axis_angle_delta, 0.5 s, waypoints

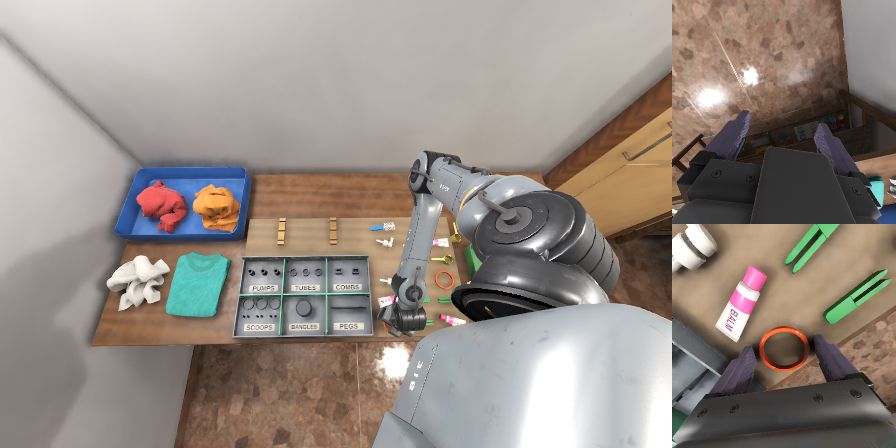R 58 -206 23, 0 0 -100, -100 1 0, 82. L 300 400 179, 0 0 -100, 100 0 0, 94. Base. Camera 190 -54 931, 21 -38 -90, -87 -48 0

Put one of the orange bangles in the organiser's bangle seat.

right position: -0.1 0.0 0.0; rotation: 0.31 -0.02 0.95 0.5; gripper: 6.0
left position: 0.1 0.0 0.0
base: 0.0 0.0 0.0
